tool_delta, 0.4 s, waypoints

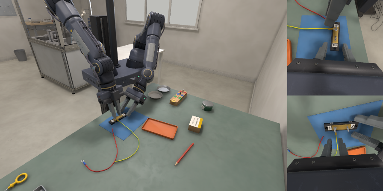R -117 431 555, 22 95 -20, 67 0 74, 18. L -86 467 616, -51 67 -54, -73 0 68, 42. Camera 489, 1 51 86, 100 -2 0

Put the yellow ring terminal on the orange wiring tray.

R502503500500500498500 L498500502500500500500
